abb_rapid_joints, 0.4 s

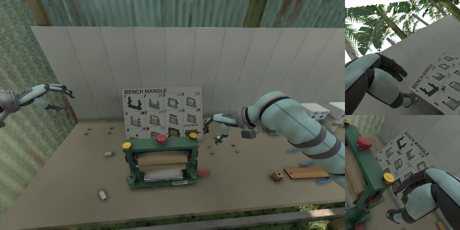R joints 45 61 -16 125 100 -90 59, 452 -171 251, 1 24 -97, 86 49 14, 41, tips 13 13 104, 18 66 105, 3 66 105. L joints 38 72 -7 87 144 -57 -31, 563 330 342, 43 -56 -71, -50 50 -71, 36, tips 13 -15 104, 18 -64 105, 3 -63 105. Torso joints 273. Base. Camera 133 -7 577, 81 -7 -58, -8 -100 1
T_ROB_R: MoveAbsJ [44.8,61.0,-15.9,124.9,100.1,-90.3,58.6], vmax, fine, tool0;
T_ROB_R: g_MoveTo 40.5;
T_ROB_R: Set_thumb [12.7,12.8,104.3];
T_ROB_R: Set_index [17.9,65.9,105.2];
T_ROB_R: Set_middle [3.3,65.9,105.3];
T_ROB_L: MoveAbsJ [37.9,71.7,-7.3,86.6,144.3,-56.5,-31.1], vmax, fine, tool0;
T_ROB_L: g_MoveTo 36.1;
T_ROB_L: Set_thumb [12.8,-14.9,104.2];
T_ROB_L: Set_index [17.5,-63.8,105.2];
T_ROB_L: Set_middle [3.3,-63.4,105.2];
Set_torso [273.1];
Set_base [0.0,0.0,0.0];

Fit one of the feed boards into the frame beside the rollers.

T_ROB_R: MoveAbsJ [18.7,50.6,-2.0,121.7,96.5,-73.1,34.2], vmax, fine, tool0;
T_ROB_R: g_MoveTo 40.9;
T_ROB_R: Set_thumb [12.8,12.7,104.4];
T_ROB_R: Set_index [17.9,66.4,105.3];
T_ROB_R: Set_middle [3.2,66.0,105.3];
T_ROB_L: MoveAbsJ [38.1,71.7,-7.4,86.5,144.2,-56.5,-31.1], vmax, fine, tool0;
T_ROB_L: g_MoveTo 36.0;
T_ROB_L: Set_thumb [12.6,-15.0,104.2];
T_ROB_L: Set_index [16.9,-63.8,105.2];
T_ROB_L: Set_middle [3.3,-63.5,105.2];
Set_base [-0.1,0.0,0.0];
